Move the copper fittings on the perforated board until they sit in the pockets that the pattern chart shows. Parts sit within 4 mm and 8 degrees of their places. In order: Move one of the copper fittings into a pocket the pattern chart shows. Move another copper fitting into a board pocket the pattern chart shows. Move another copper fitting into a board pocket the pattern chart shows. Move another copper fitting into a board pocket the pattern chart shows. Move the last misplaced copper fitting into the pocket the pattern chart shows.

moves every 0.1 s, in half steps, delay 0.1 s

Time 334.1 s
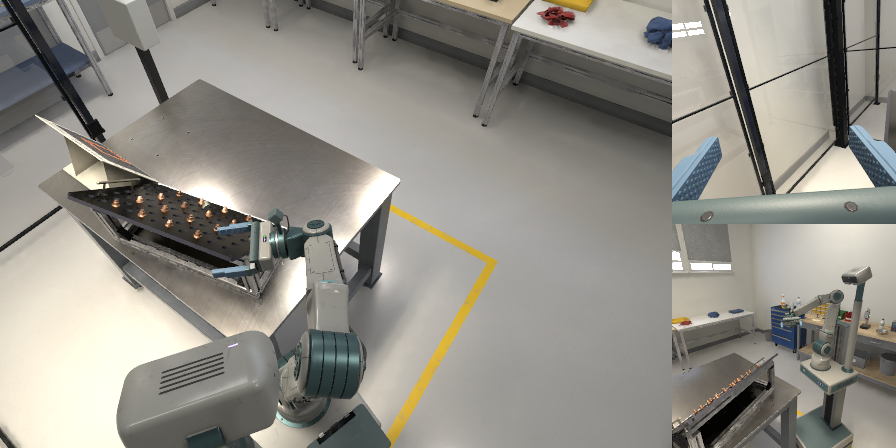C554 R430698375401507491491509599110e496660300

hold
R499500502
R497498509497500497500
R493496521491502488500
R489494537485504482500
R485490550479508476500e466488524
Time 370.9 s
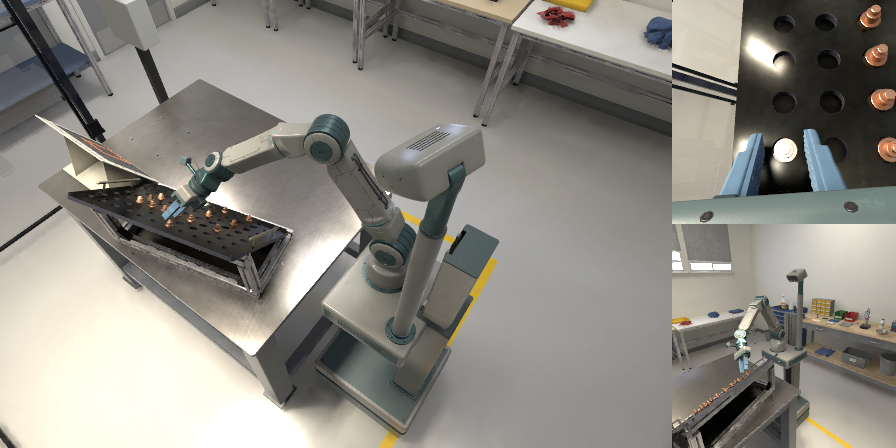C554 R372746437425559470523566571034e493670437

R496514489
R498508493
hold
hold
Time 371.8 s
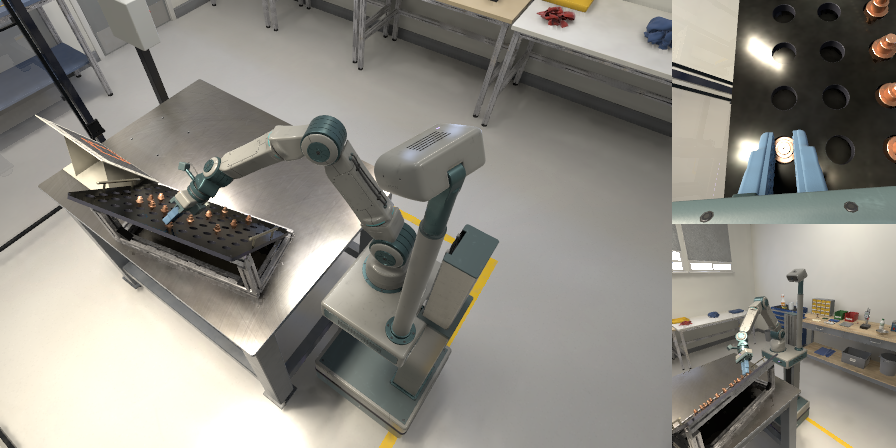C554 R371749434425559470523566571015e491672437

R502496504
R504488511
R508478519
R513472530
R516482542500500497500
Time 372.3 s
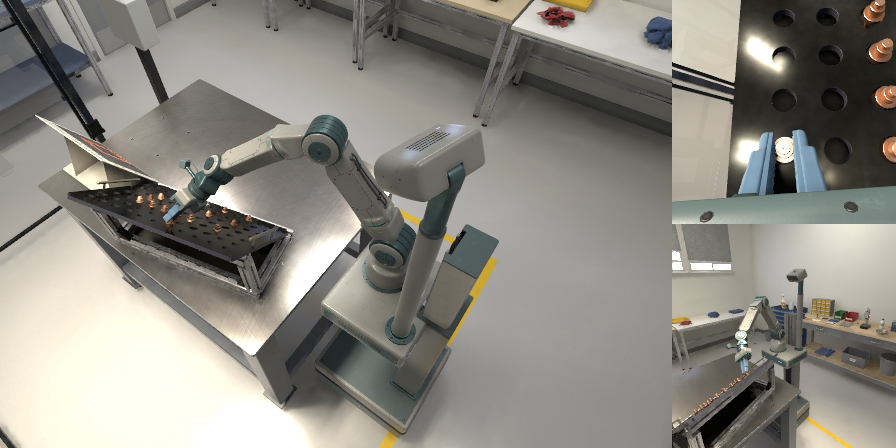C554 R372747436425559470523566571015e493671437

R522506557498500493500
R526532565494502488500
R527552568492504487500
R525558564494504485500
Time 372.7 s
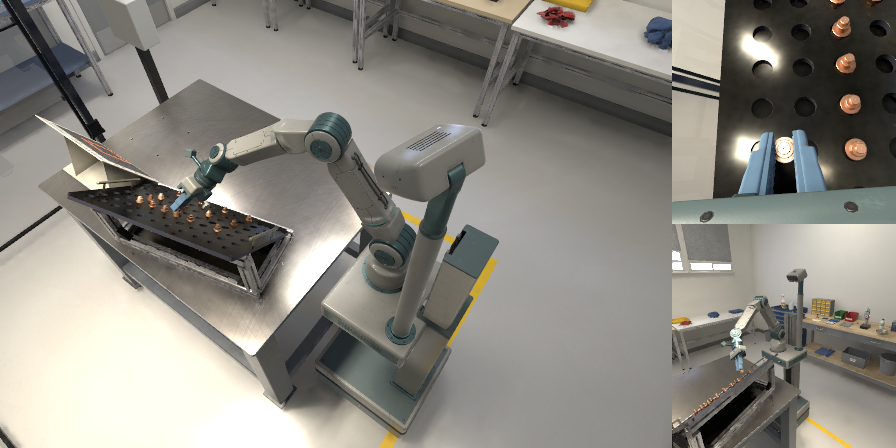C554 R376747446428562469526566570015e494671439

R525562564494502485500
R524560561492502484500
R524562561492502484500
R517560543494502485500
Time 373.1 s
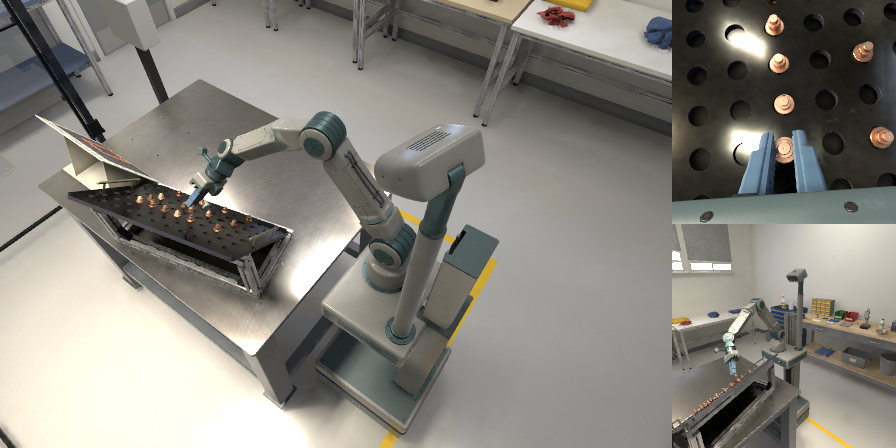C554 R382759459433567467535567566015e490676446

R507554518497502490500
R498540496499502494500
R497524490
R499510494
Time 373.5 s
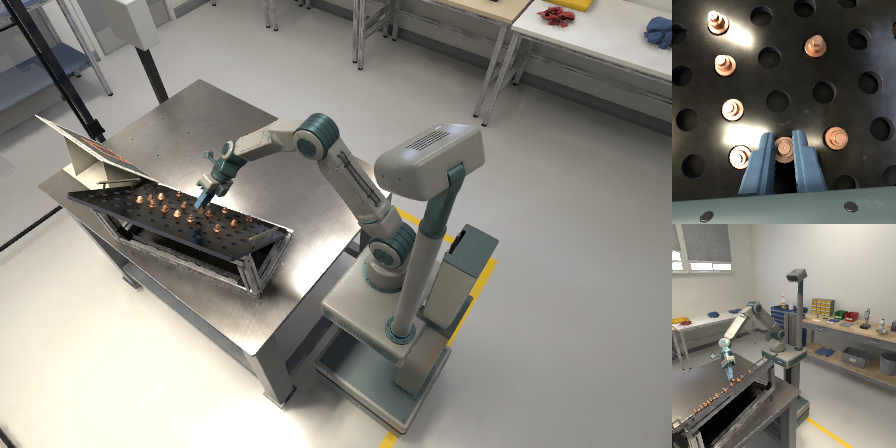C554 R384770464438571466540566564015e486680450

hold
hold
R499504494
R499508492
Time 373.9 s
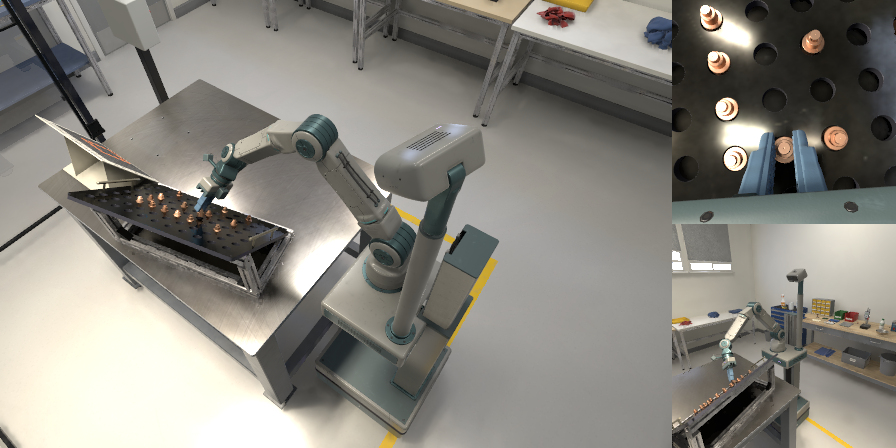C554 R383772463438571466541566564015e485681450

R496508492
R495506494499500502500
R495504494502506507500
R499506494506512512500
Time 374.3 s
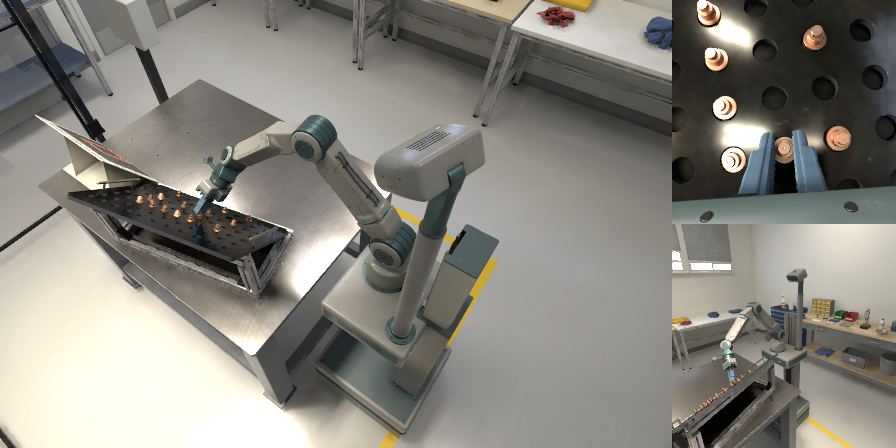C554 R383773462438571466541566564015e485681450

R501502496509514514500
R502504497509514512500
hold
R501500498502504504500
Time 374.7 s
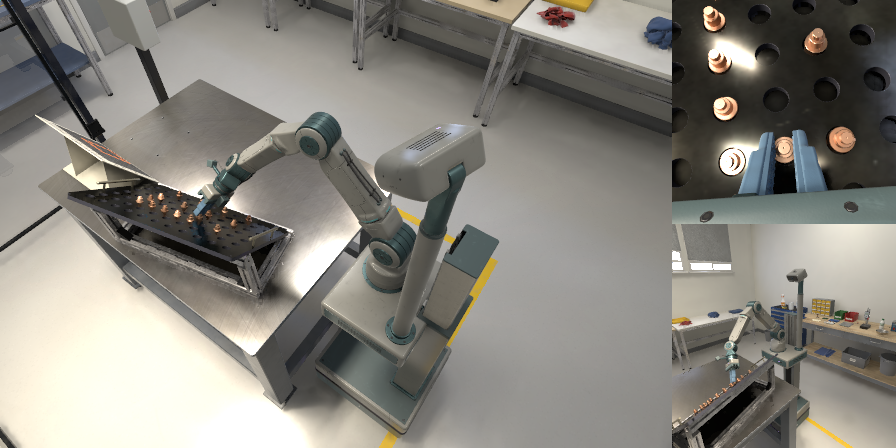C554 R382774461430567475541566563015e488679451

R501500498
hold
hold
hold
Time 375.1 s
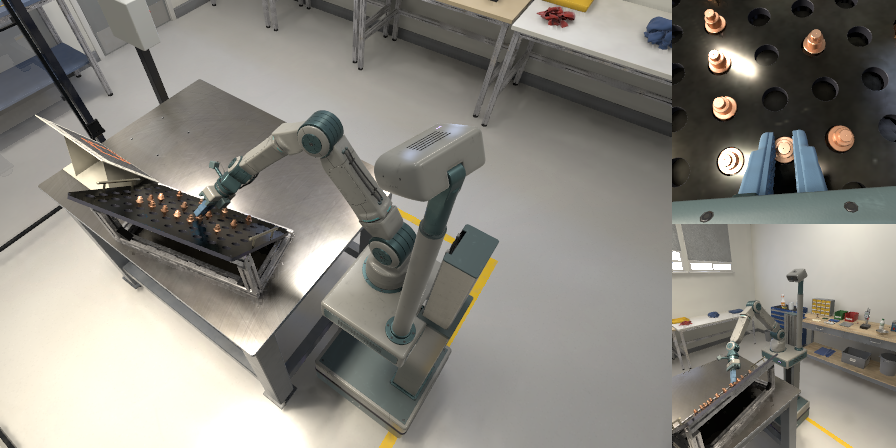C554 R383774461428566477541566563015e489679451

R500500500500500500519
hold
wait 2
R500498503
R503488510
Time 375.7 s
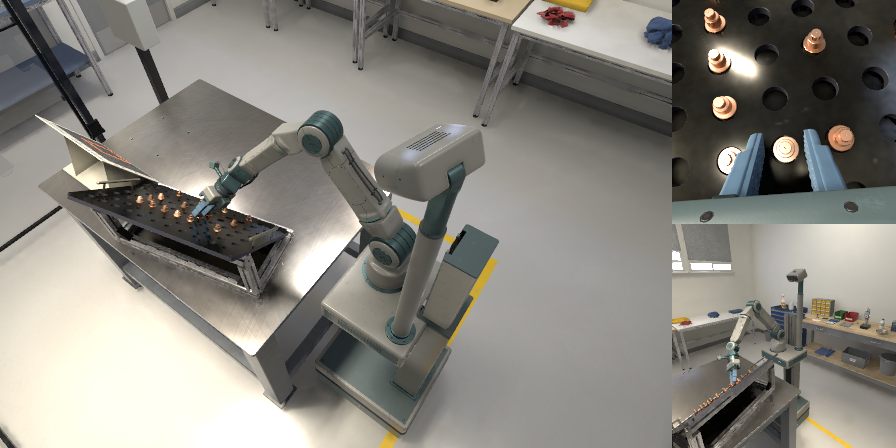C554 R383774461428566477541566563034e489679451

R509478514
R522466511
R534462501498500499500
R551462476500502497500
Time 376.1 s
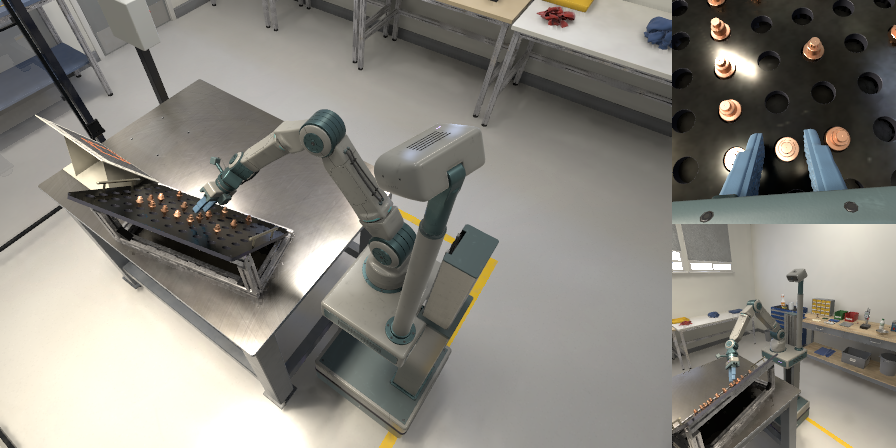C554 R385771463428566477541566563034e491677450

R563468453
R570470437
R567474438498500499500
R553486447
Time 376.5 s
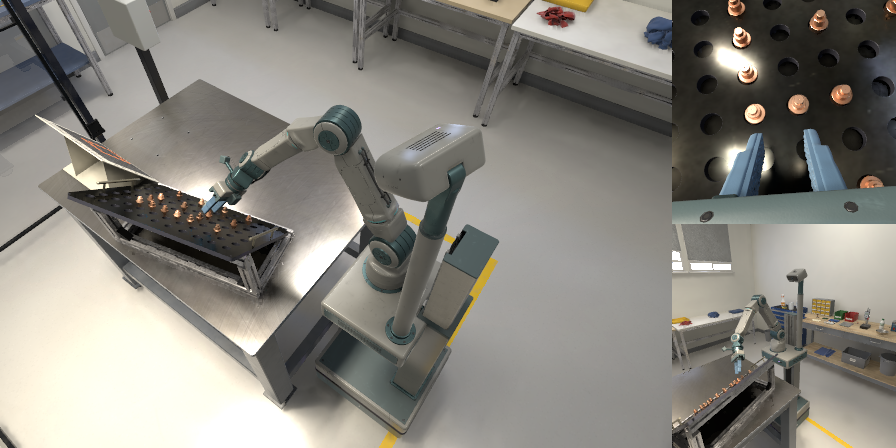C554 R396764455429567478542566563034e501668443

R535496457500500497500
R516504472
R504506485
hold
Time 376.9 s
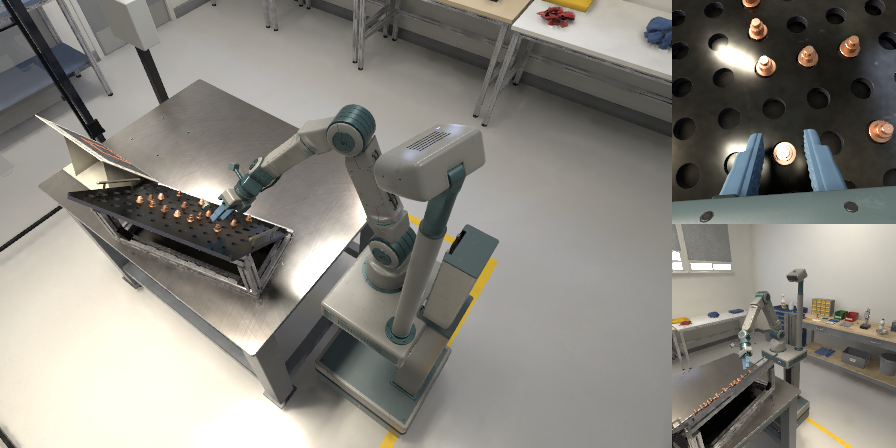C554 R404762446429567478543565562034e508664437

hold
hold
hold
R496508492
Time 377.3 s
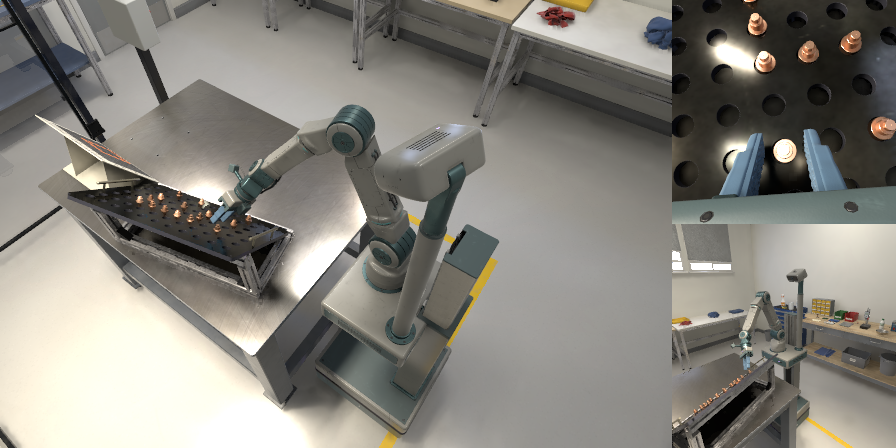C554 R404762445430567478543565562034e508664437

R494516485
R493520482
R495514486
R498508493
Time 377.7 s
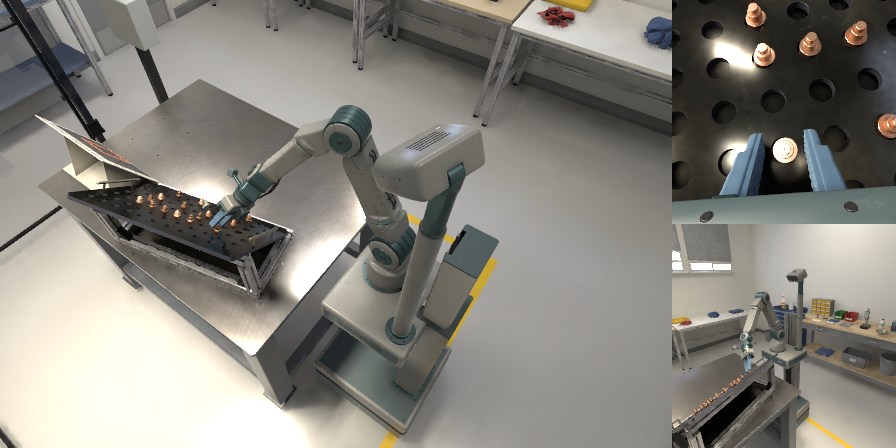C554 R403765443430568478543565562034e506665438

hold
hold
hold
R500500500499500502466
hold
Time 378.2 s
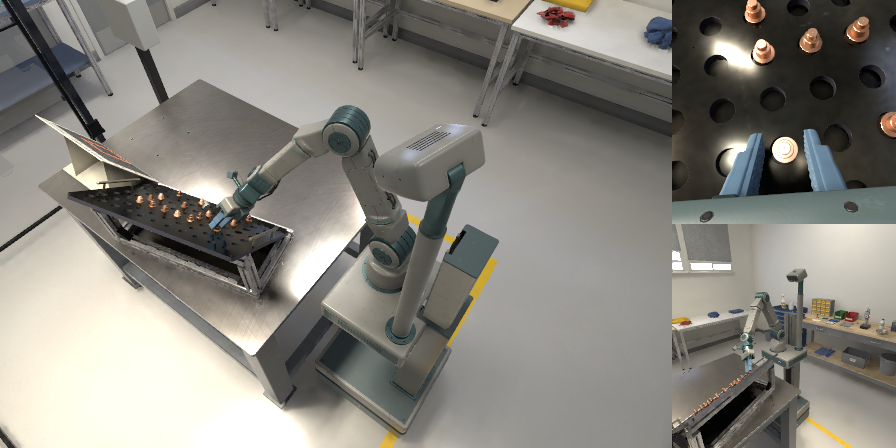C554 R402766442430567478543565562034e505665438

hold
hold
R503496502
R506488509
R508478519
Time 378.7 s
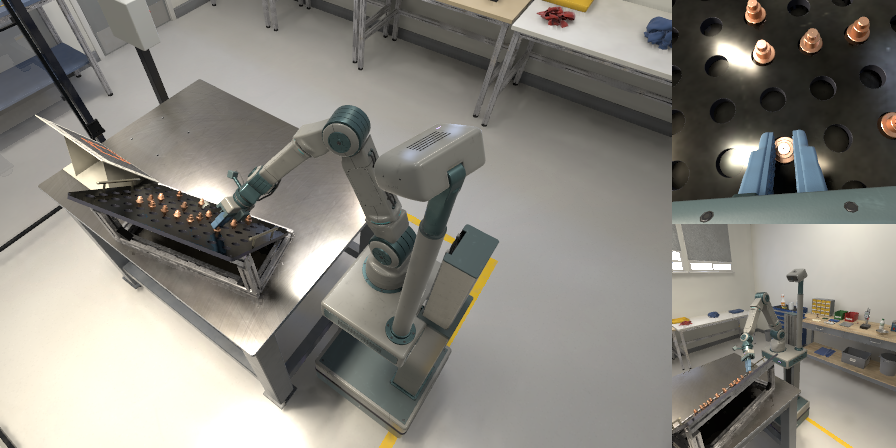C554 R402766442429567477543566562015e505665438

R508470529
R503480545500500497500
R493502562498500496500
R481532581495500494500
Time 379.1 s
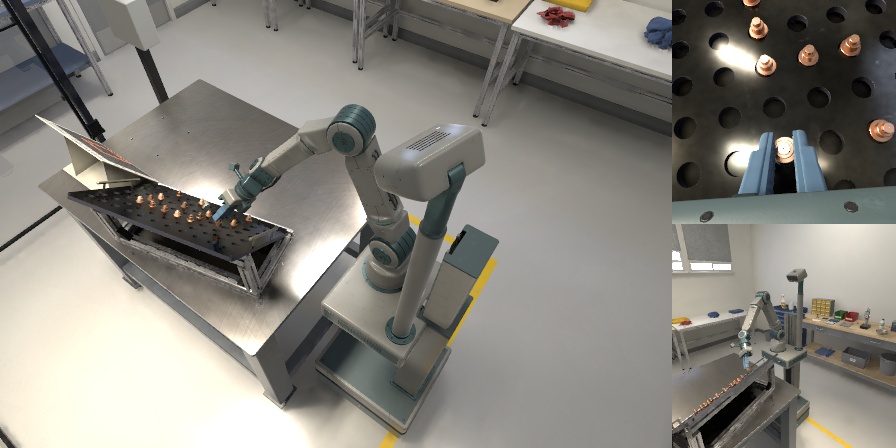C554 R404761447430567477543566562015e508664437

R471554591493500490500
R468564596491498488500
R465566596492498487500
R466564592493498490500
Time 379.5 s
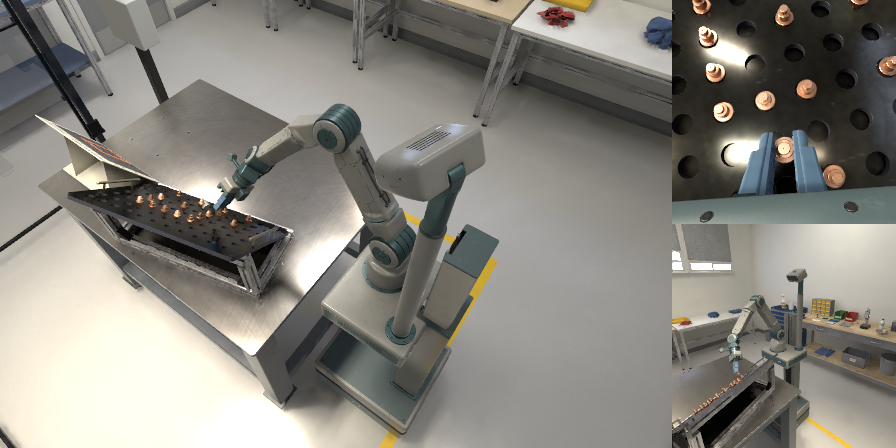C554 R399770465434571474547566559015e498672448

R469562582493500490500
R474558558494500491500
R476550525
R483536500500500497500
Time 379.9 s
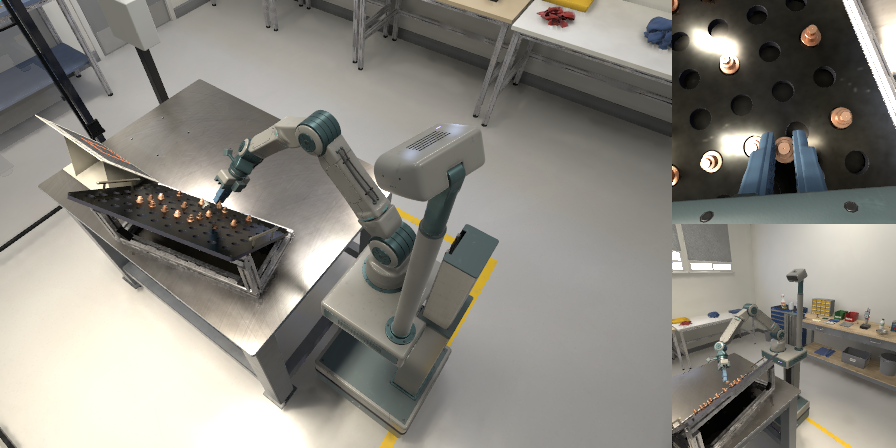C554 R393783481440574469551565556015e486686459

R492520491
R499508494
hold
hold
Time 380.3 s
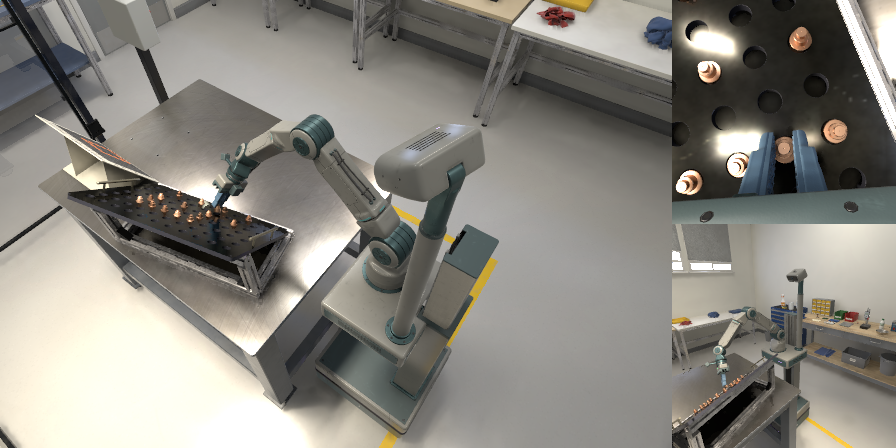C554 R391788481441575469552564556015e483689460

hold
R500504497
R498508493
R496510492
R496508495
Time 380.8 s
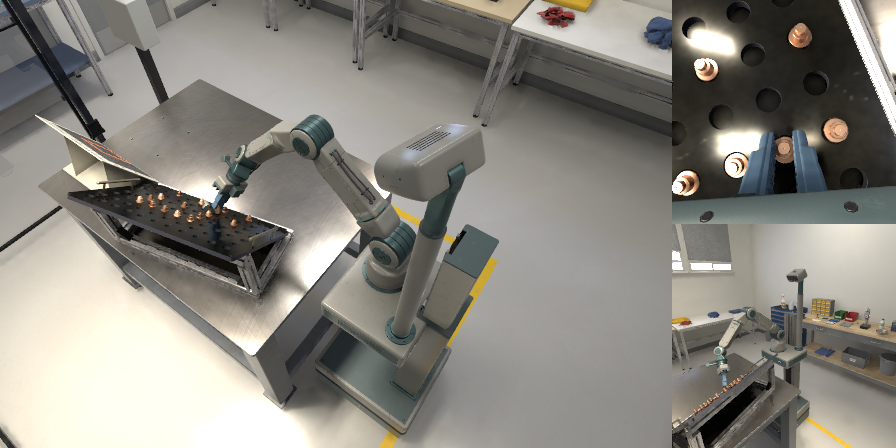C554 R391790480441575469552564556015e483690460

R497506498505506506500
R498506496509512512500e522488511
R499504494510514513500
R502502497510512510500
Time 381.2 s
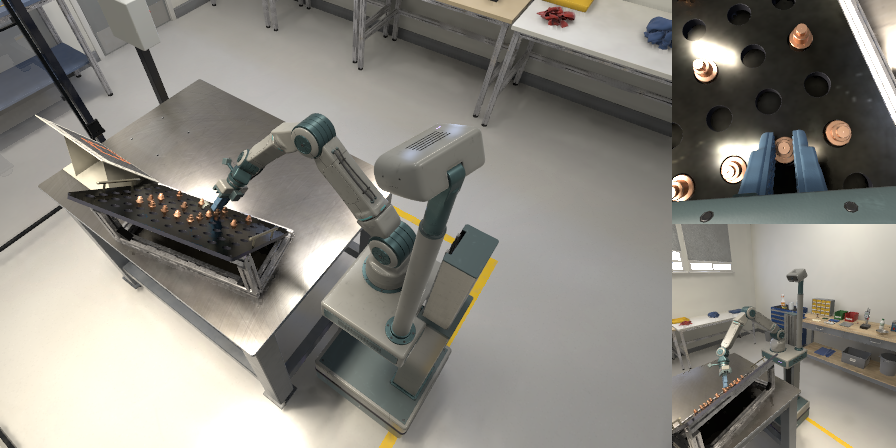C554 R390791479436573475552565556015e484689461

R502502497505508506500
R502500497502504504500
hold
hold
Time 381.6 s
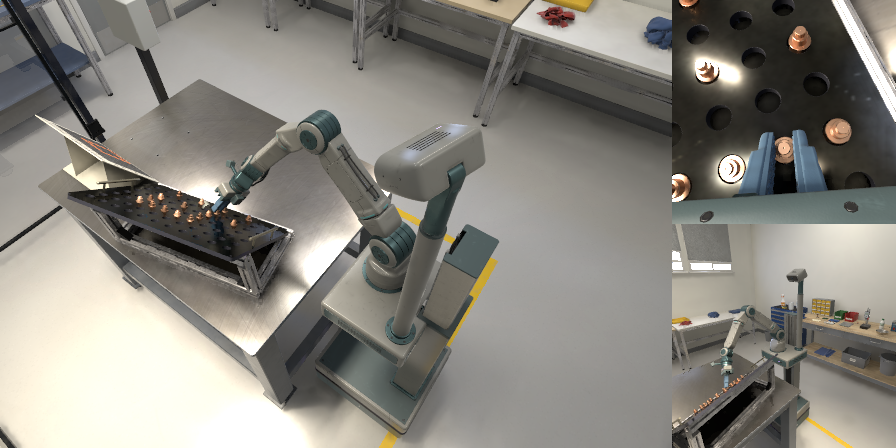C554 R390791478432571481552565556015e487687463

R500500500
hold
hold
R500500500500500500519
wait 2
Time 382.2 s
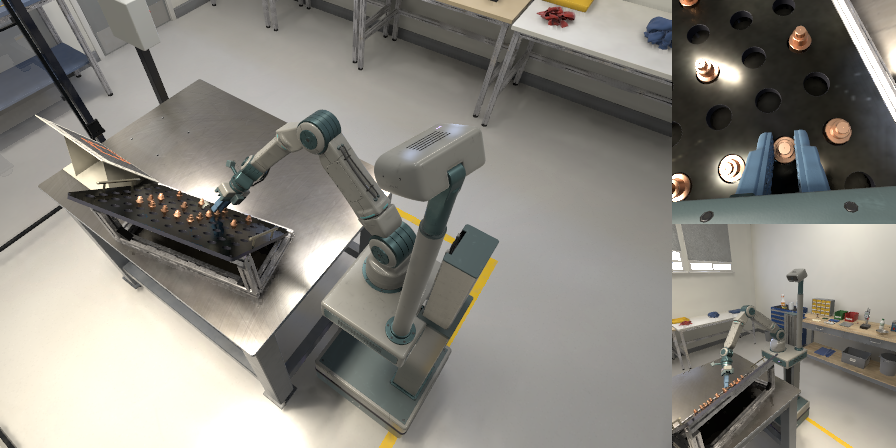C554 R390791478432571481552565556032e487687463

hold
R502494504
R505484514
R515472516
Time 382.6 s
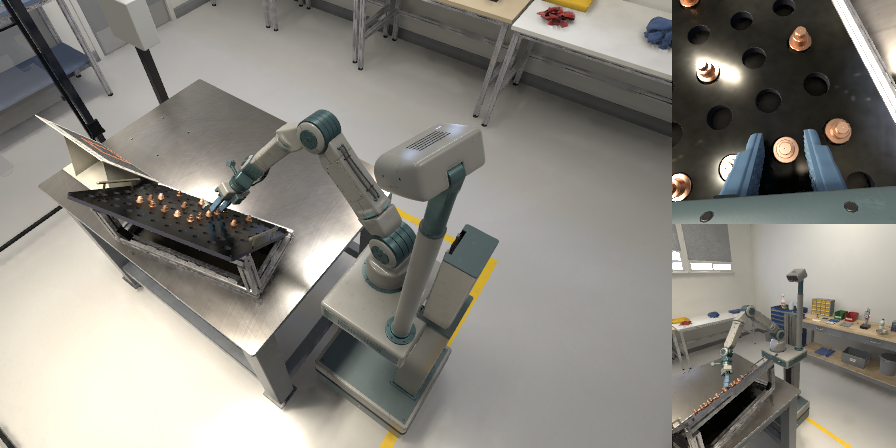C554 R391791479432571481552565556034e487687463

R527462510503502500500
R543460490
R558464463502504501500
R568470443502504501500
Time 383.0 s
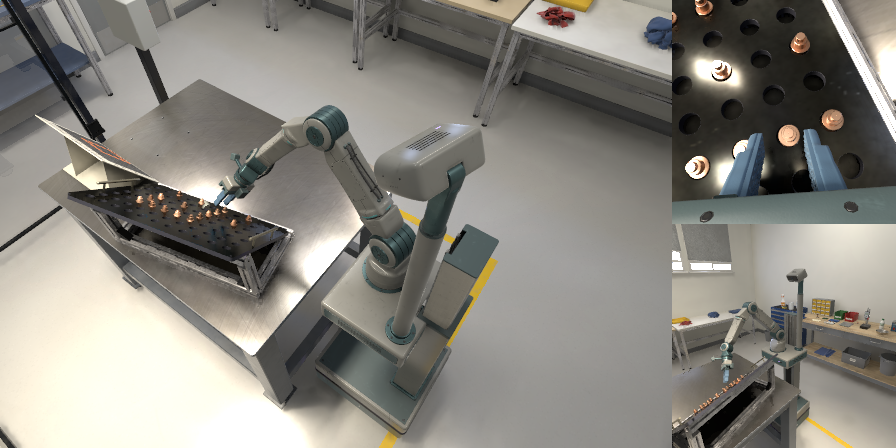C554 R397784479432571482552564556034e492682460

R571472436502504501500
R561478439500504500500
R546492449
R525502464
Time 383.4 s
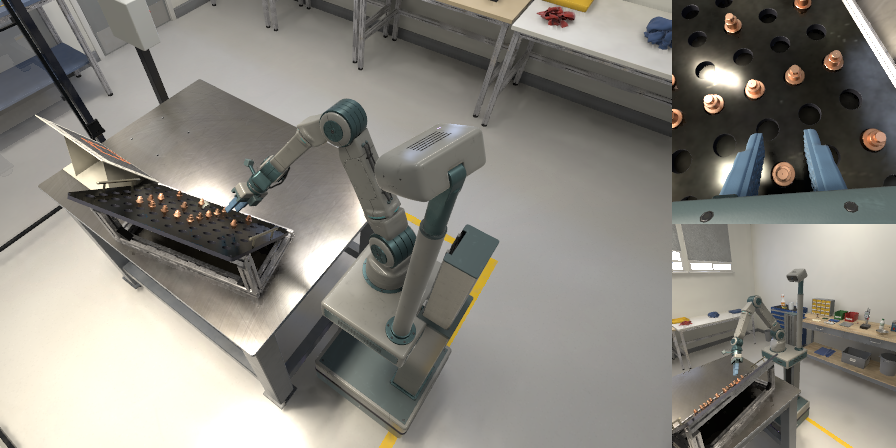C554 R410778467431571485554564555034e503671453

R508506479500500500500
R500506490
hold
hold
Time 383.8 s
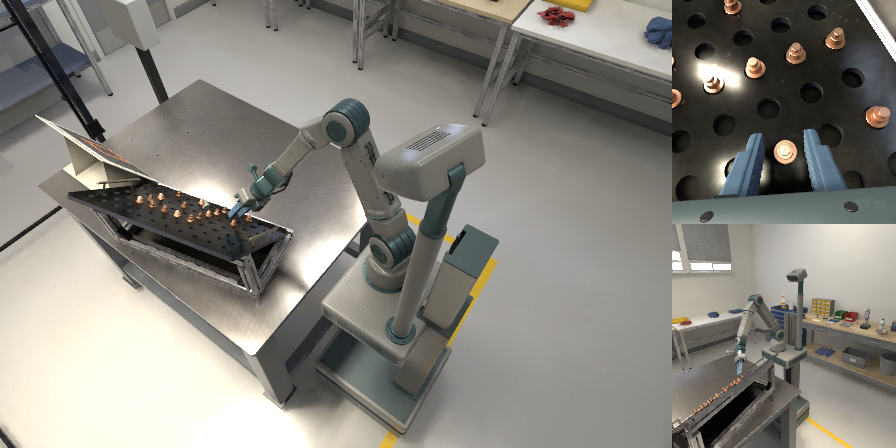C554 R412779463431571485554564555034e505670451

hold
R496508492
R494516485
R493518482
R496512489
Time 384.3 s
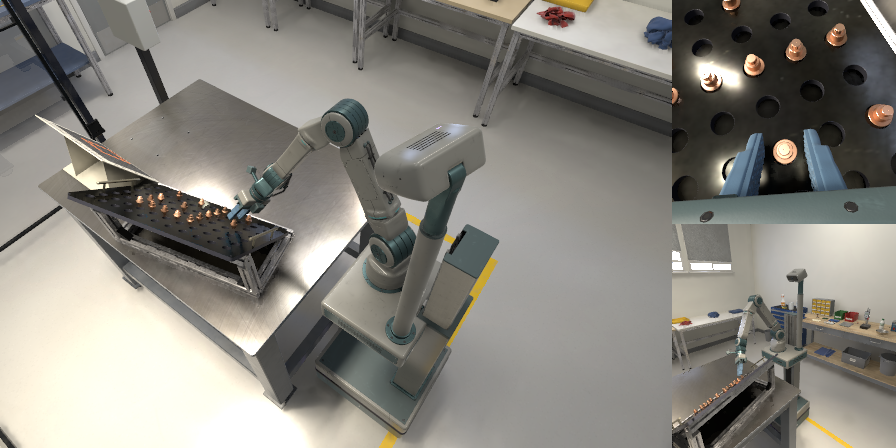C554 R411781461431571485554564555034e504671452

R498508493
hold
hold
hold
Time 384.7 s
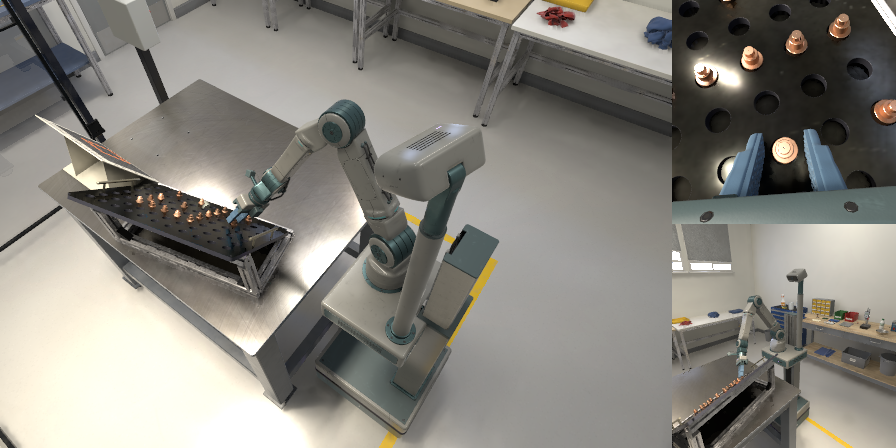C554 R410783460431571485554564555034e502671452

R500500500500500500466
R500500500
hold
hold
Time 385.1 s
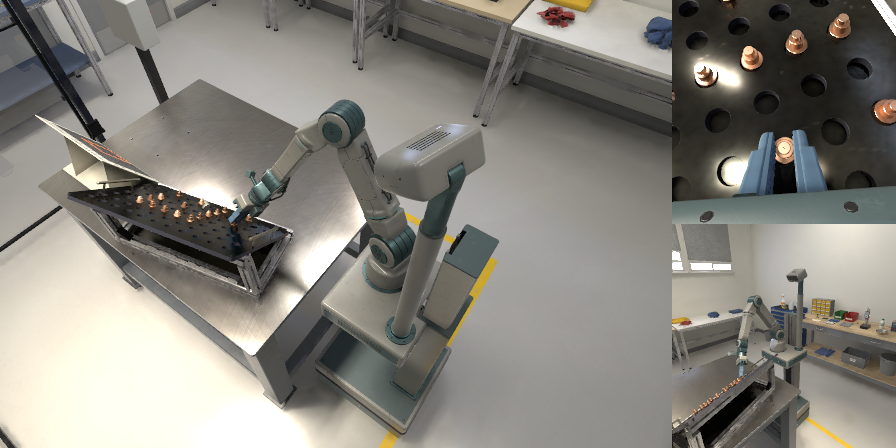C554 R410783460431571485554564555015e502671452

R502496504
R506488509
R507478520
R508470529
R497476540
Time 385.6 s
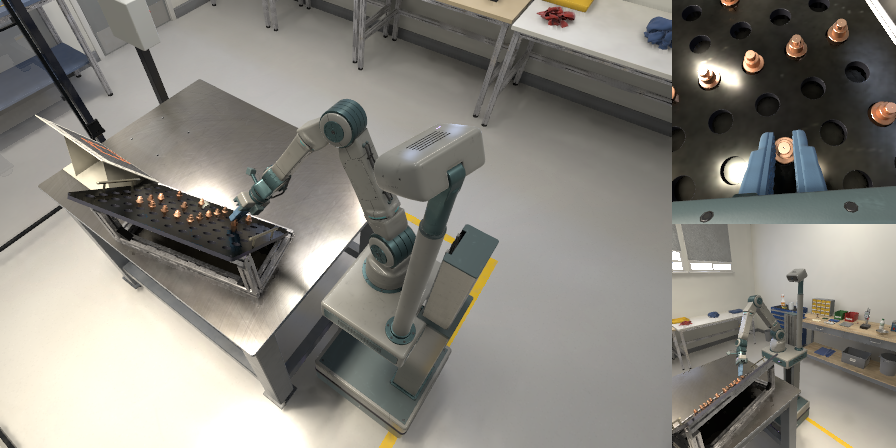C554 R411781461431571485554564555015e504670452

R479490554498498499500
R459512564498496496500
R448524566496494495500
R446530562495494496500
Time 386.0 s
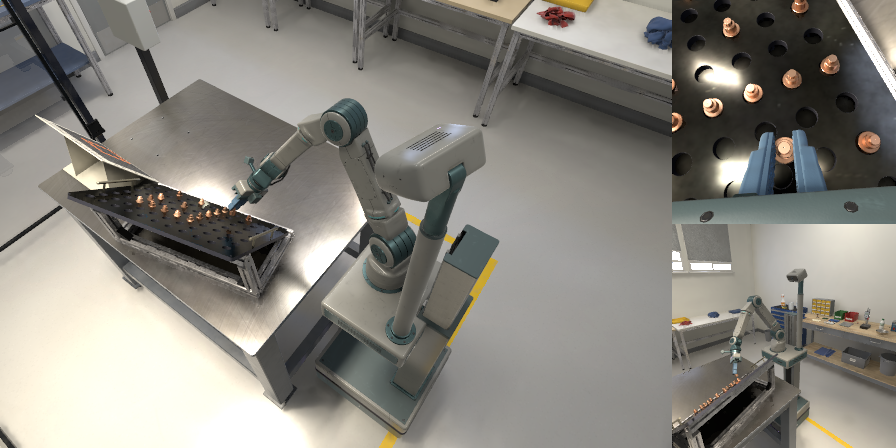C554 R408779472432571484554564555015e502673455

R447530560495494496500
R446532562495494496500
R444532561495494496500
R445534559495496496500
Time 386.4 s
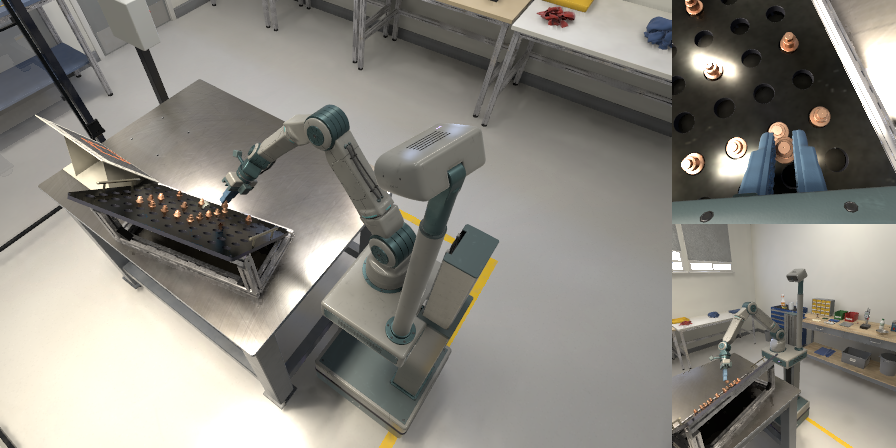C554 R397785484435573478553564555015e491683462

R447534557496496495500
R451536541496496495500
R462538517497496498500
R477532498
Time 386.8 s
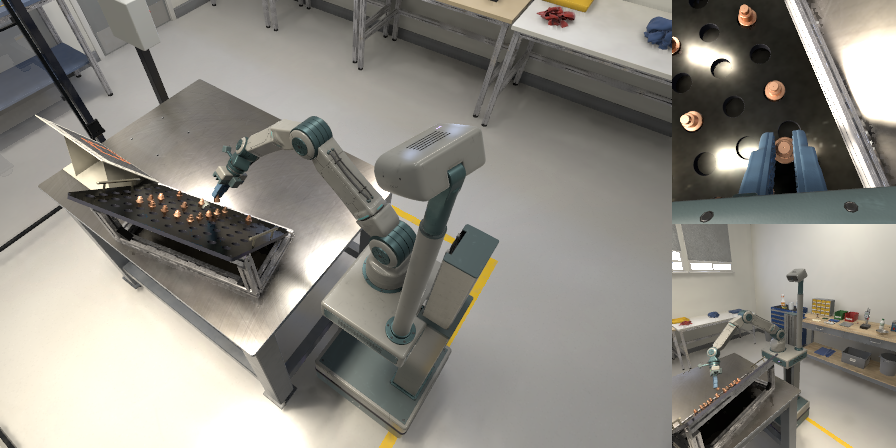C554 R387792495439575473554564555015e480698467

R489518492
R495506494
hold
hold
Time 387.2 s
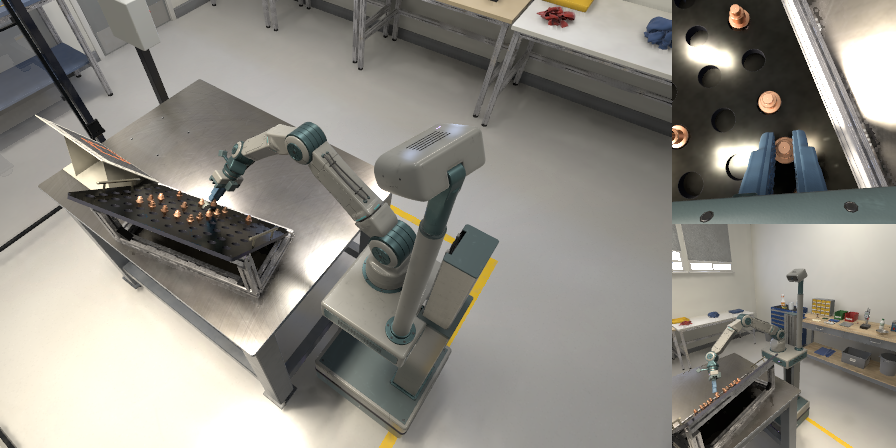C554 R383797494439574472553564555015e477702468

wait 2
R501504496
R500508493501500498500
R498510493
R496508495
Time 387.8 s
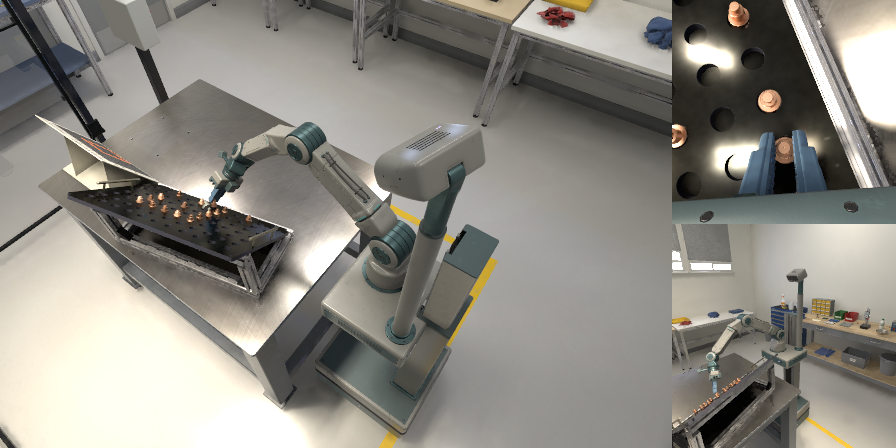C554 R383798494439575473554564555015e477702468

R496506495504506505500
R498504493509512512500
R501502496512514514500
R502502497512512511500
